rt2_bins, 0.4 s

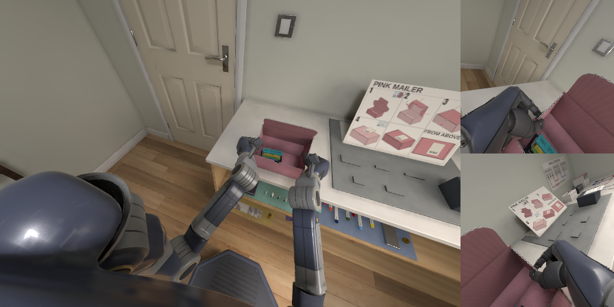R 571 -105 116, 82 41 -39, 45 -89 1, 0, tips 18 42 124, 16 56 126, 7 45 63, -10 43 56, -22 41 51. L 573 95 116, 82 -42 -40, -46 -89 0, 0, tips 15 -38 124, 17 -53 126, 6 -45 63, -10 -43 55, -22 -42 51. Base. Head 22 50. Camera 102 30 587, 59 24 -77, 38 -93 0

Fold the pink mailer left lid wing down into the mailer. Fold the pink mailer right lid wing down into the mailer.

0 127 125 127 128 127 127 255 126 127 129 128 128 128 128 128 128 128 128 128 128 128 128 127 131 125 128 128 128 255 128 128 128 128 128 128 128 128 128 128 128 128 128 128 128 128 128 128 128 128
